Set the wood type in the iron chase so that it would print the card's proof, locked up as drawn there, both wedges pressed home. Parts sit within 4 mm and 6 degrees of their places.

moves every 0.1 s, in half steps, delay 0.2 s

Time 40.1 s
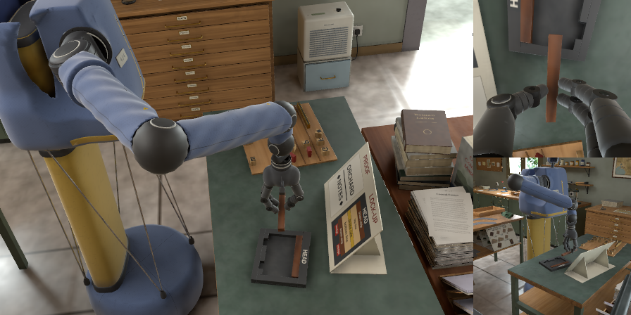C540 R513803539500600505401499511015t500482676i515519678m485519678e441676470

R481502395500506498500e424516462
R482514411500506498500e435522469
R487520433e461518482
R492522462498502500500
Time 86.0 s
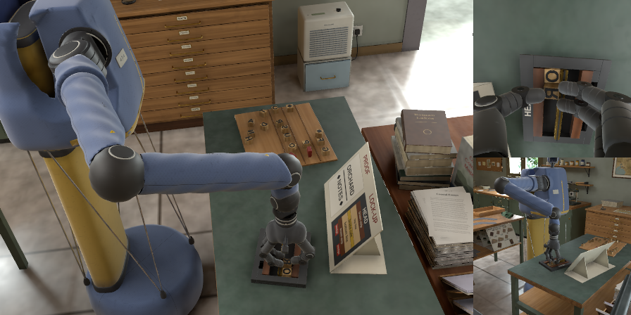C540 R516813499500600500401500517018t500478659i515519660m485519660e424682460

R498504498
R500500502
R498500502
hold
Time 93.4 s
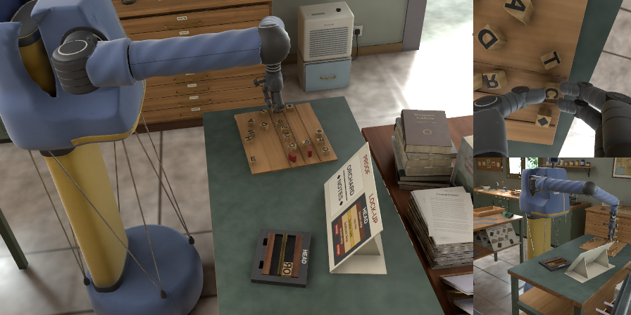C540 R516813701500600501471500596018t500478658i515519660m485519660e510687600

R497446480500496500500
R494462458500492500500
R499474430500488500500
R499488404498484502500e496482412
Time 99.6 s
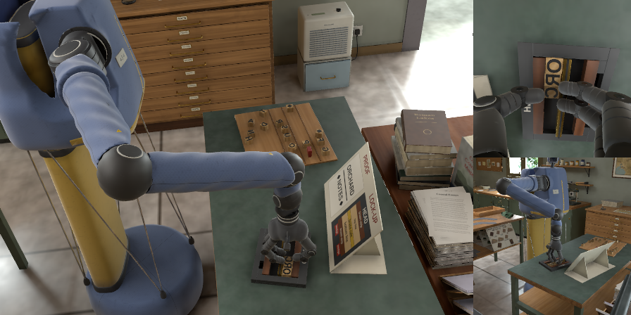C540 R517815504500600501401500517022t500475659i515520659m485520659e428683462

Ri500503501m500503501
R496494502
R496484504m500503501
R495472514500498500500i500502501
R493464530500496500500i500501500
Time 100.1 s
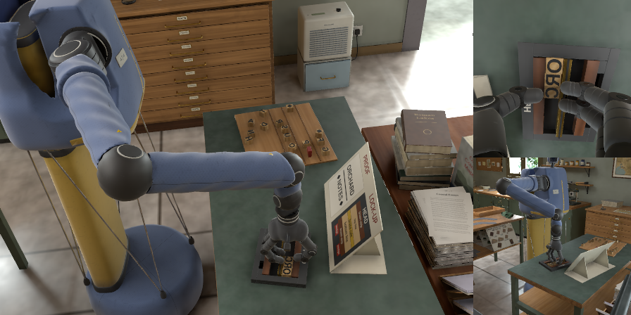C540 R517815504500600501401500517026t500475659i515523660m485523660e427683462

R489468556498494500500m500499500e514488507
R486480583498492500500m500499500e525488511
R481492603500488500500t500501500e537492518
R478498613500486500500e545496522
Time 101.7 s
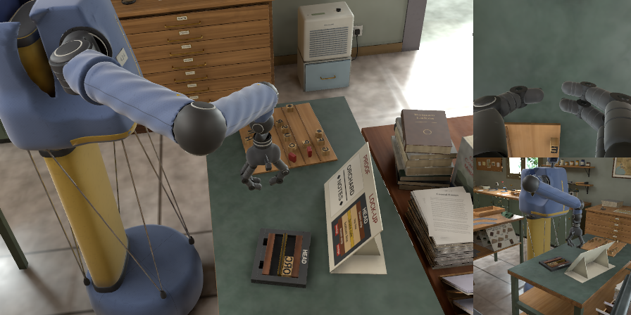C540 R500809588500600500402500483025t500475659i515524660m485523660e473676495

R478498621500486500500e573504594
R476498619502486502500e565506593
R476498619502486502500e561512599
R476496619502486500500e557510603
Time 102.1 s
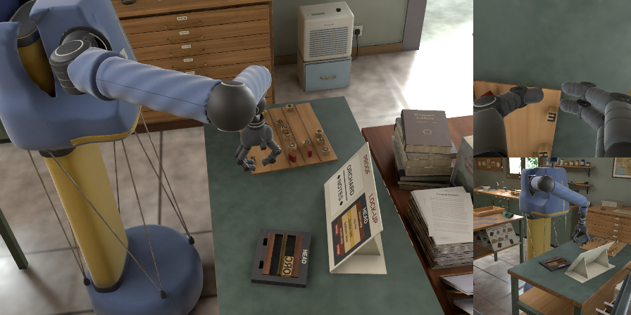C540 R496809610500600499403500474025t500475659i515524660m485523660e489677517

R478496619500488500500e555508609
R478496615500488500500e547510604
R479500603502488500500e536510592
R482504583502490498500
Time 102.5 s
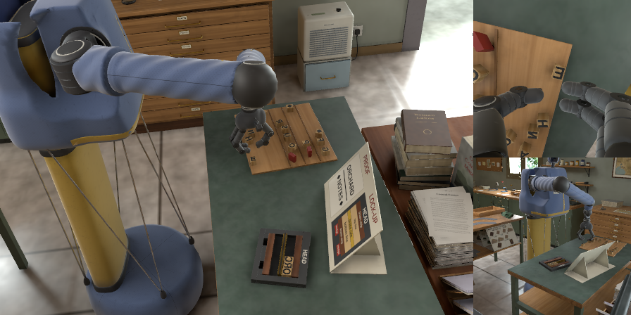C540 R491809638500600499407499464025t500475659i515524660m485523660e501678542

R489506558502494498500
R492510532500496500500
R495510512
hold
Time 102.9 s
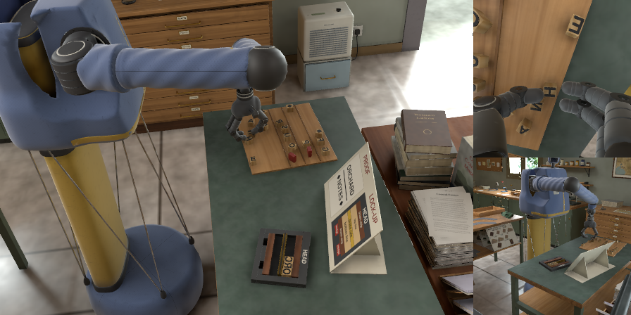C540 R488811651500600500409500459025t500475659i515524660m485523660e505680555

hold
hold
R500504504
R500512504
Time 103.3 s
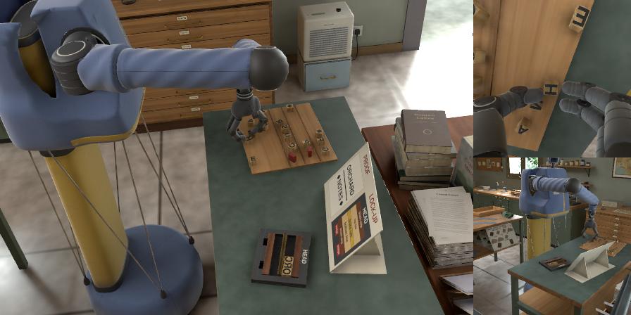C540 R488811651500600500409500459025t500475659i515524660m485523660e505681555

R500516504
R498514502
R498510502
R498506502
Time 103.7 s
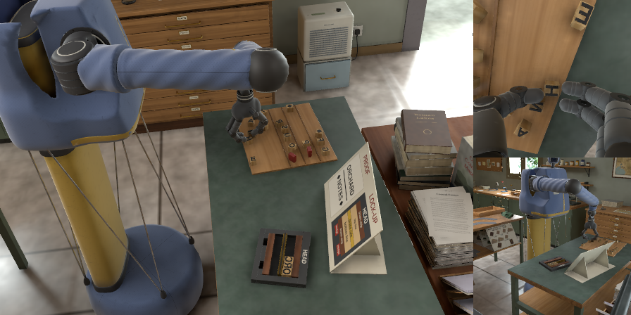C540 R488814652500600500409500459025t500475659i515524660m485523660e506683556

hold
hold
hold
Rt500505500i500495500m500495500
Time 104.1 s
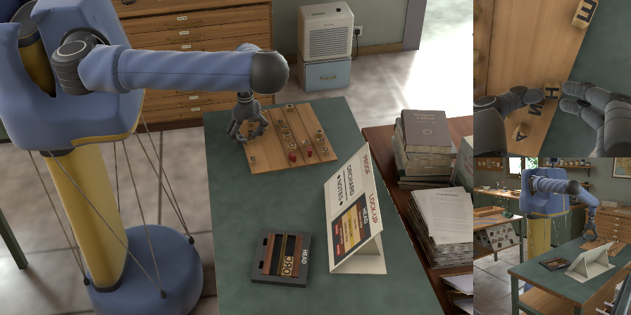C540 R488816652500600500409500459025t500475659i515524660m485523660e506684556

hold
Rm500495500
Rt500498500i500495500m500500501
Rt500500499i500499500m500499499
Rt500502498i500498499m500498498
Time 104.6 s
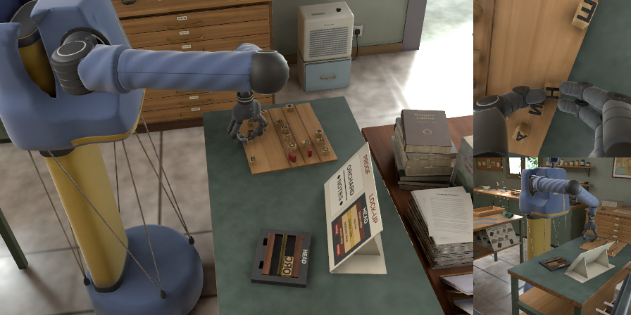C540 R488815652500600500409500459019t500478659i515519660m485520661e506684556

R498494502i500500499
R498484502t500503499i500499499m500497499
R498466500i500498499
R498448496500502500500
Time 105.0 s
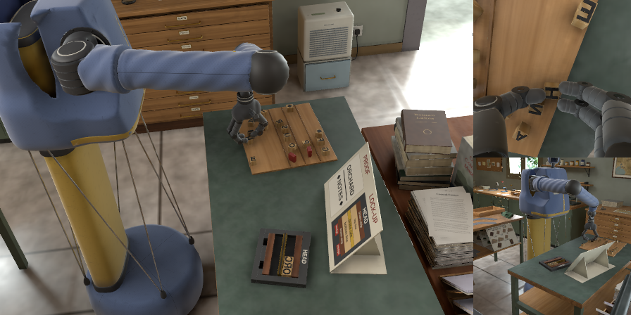C540 R488813652500600500409500459018t500478658i515519660m485519660e506683556

R501446480500504500500e488460465
R506458458500506500500e481466445
R513476431500508500500e472480421
R517490407500512500500e461494398
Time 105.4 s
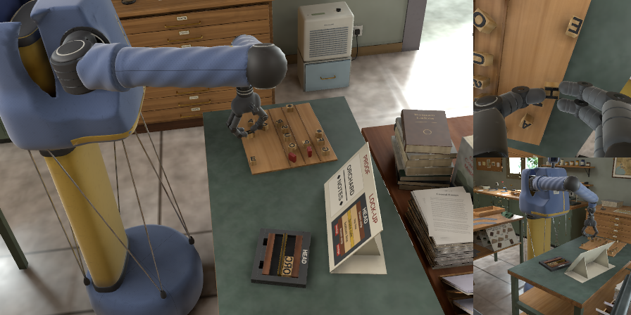C540 R489804645500600500408500462018t500478659i515519660m485519660e503675549

R521496391500514500500e450498381
R522500383500514502500e442502381
R522498385498514502500e439500387
R520496387498514500500e433500389
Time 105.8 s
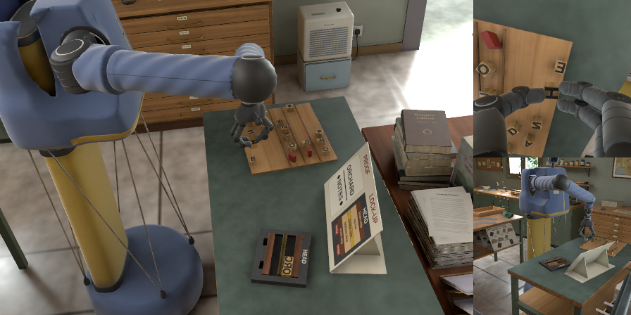C540 R495804621500600501404500471018t500478659i515519660m485519660e493674525

R522498385498514500500e427502390
R522496385498514500500e425502398
R522498383498514500500e421502402
R522498385498514498500e418504408
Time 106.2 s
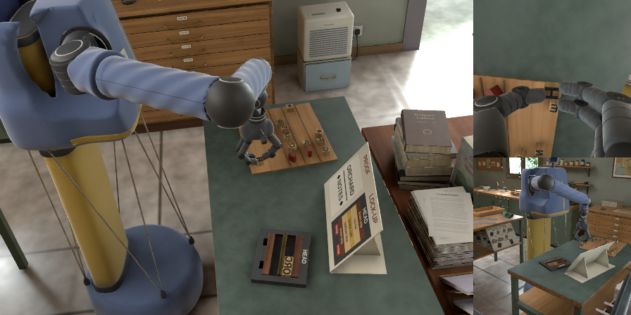C540 R499803600499600500402500480018t500478659i515519660m485519660e479674503

R524498385498514498500e420506418
R522496383498514500500e420506424
R522498383498514500500e421506432
R522498385498514500500e423508438
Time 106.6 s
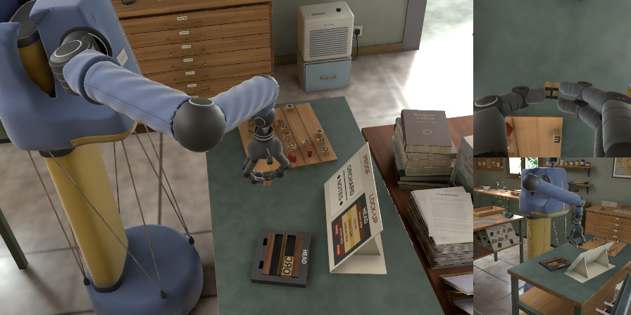C540 R505804571500600501400500491018t500478659i515519660m485519660e462674485

R522498385498516500500e425510442
R522496385498516500500e430510451
R522496383498514500500e434510457
R522498385498514498500e436508461
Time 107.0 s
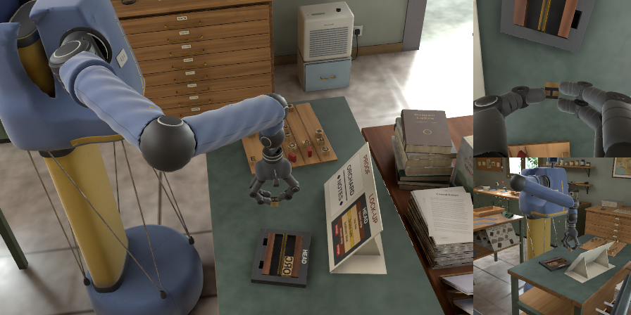C540 R510804549500600501400500501018t500478659i515519660m485519660e446676473

R524498385498514498500
R521498389498514500500
R519506399498512500500
R514516419498510498500
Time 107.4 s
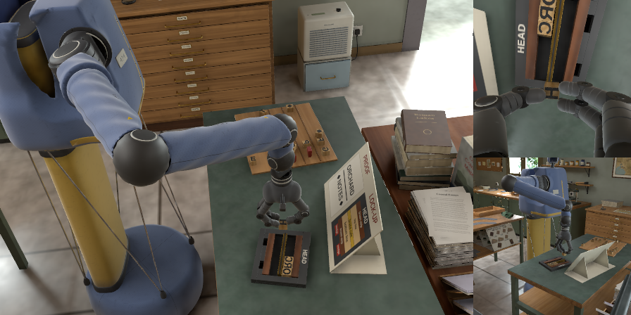C540 R516804524500600501401499511018t500478659i515519660m485519660e434678465

R511520446498506498500e488510493
R505516472e500504500
R502510492498502500500
hold
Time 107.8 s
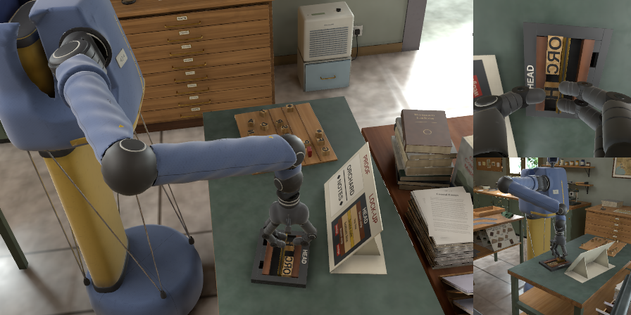C540 R519808511500600501401500516018t500478659i515519660m485519660e430680463

hold
R496496502498500498500
hold
hold
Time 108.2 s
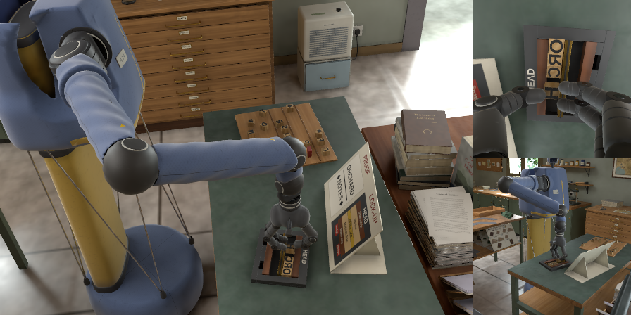C540 R519809511500600500401500517018t500478659i515519660m485519660e430680463

R498502502
R498510502
R498510502
R496506502
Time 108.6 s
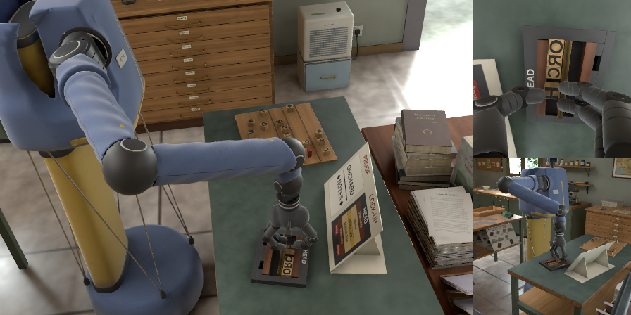C540 R519810511500600499401500517018t500478659i515519660m485519660e431680464

R492502502
R490500502
R492500502
R496502500
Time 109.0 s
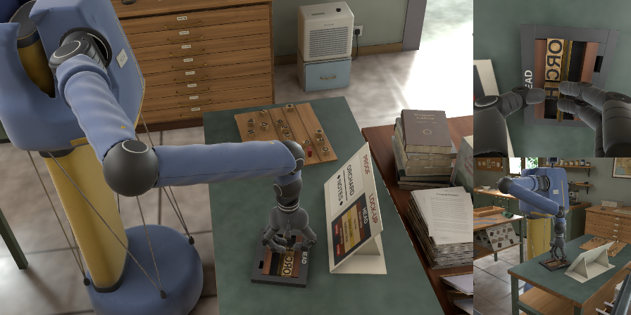C540 R518812511500600500401500517018t500478659i515519660m485519660e430681463

R498506498
R498510498
R500508496
R500506496500500500500
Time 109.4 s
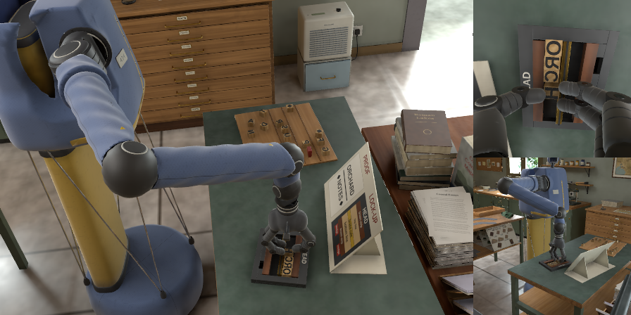C540 R517814510500600500401500517018t500478659i515519660m485519660e430682463

R500504498
R498502502
hold
hold
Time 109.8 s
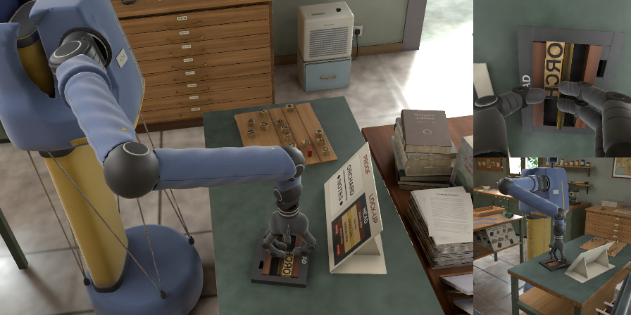C540 R518815509500600500401500517018t500478659i515519660m485519660e431682463

Rt500502500i500499500m500499500
R498500502t500500499i500500501m500500501
Rt500498500i500502500m500502500
Rt500497500i500503500m500503500
